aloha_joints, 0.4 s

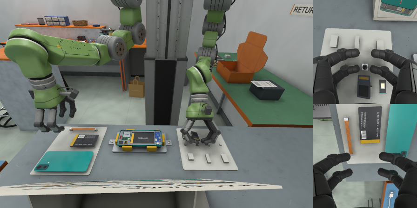R joints 26 -11 77 42 127 138 101, 473 -390 83, 0 0 -100, 100 0 0, 52, tips 18 -34 133, 18 34 133, -18 34 133, -18 -34 133. L joints -21 -41 63 78 143 77 -87, 510 96 26, 61 2 -79, 3 -100 0, 20, tips 18 18 131, 18 -18 131, -18 -18 131, -18 18 130. Torso joints 741. Base. Camera 861 -71 440, -82 2 -57, 0 100 3
[-0.367, -0.715, 1.105, 1.354, 2.498, 1.339, -1.518, 0.16, 0.018, 0.018, 0.131, 0.018, -0.018, 0.131, -0.018, -0.018, 0.131, -0.018, 0.018, 0.130, 0.455, -0.197, 1.347, 0.732, 2.223, 2.412, 1.769, 0.41, 0.018, -0.034, 0.133, 0.018, 0.034, 0.133, -0.018, 0.034, 0.133, -0.018, -0.034, 0.133, 0.741, 0.000, 0.000, 0.000]

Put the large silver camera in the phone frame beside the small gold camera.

[-0.368, -0.711, 1.105, 1.351, 2.498, 1.340, -1.518, 0.07, 0.018, 0.013, 0.131, 0.018, -0.013, 0.131, -0.018, -0.013, 0.131, -0.018, 0.013, 0.130, 0.455, -0.197, 1.347, 0.732, 2.223, 2.412, 1.769, 0.42, 0.018, -0.035, 0.134, 0.018, 0.035, 0.133, -0.018, 0.035, 0.133, -0.018, -0.035, 0.133, 0.741, 0.000, 0.000, 0.000]
